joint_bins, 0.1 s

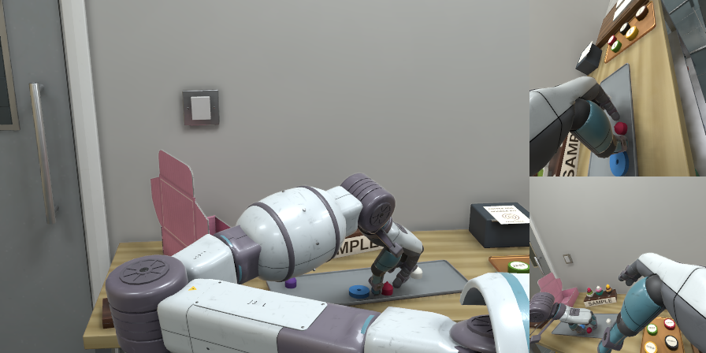R joints 93 33 -18 130 67 -81 69, 634 -31 310, 7 78 -62, 94 15 29, 119, tips 21 -14 152, 30 130 154, 6 130 155. L joints 116 69 -75 121 72 -60 -2, 714 266 26, 24 20 -95, -63 77 0, 20, tips 21 -30 153, 23 -87 155, 8 -54 93. Torso joints 276. Base. Camera -534 402 660, 95 9 -31, 8 -100 -2

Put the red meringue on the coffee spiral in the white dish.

128 128 128 128 128 128 128 255 128 128 128 128 128 128 128 128 128 128 128 128 128 128 128 128 29 128 128 128 128 129 128 128 128 128 128 128 128 128
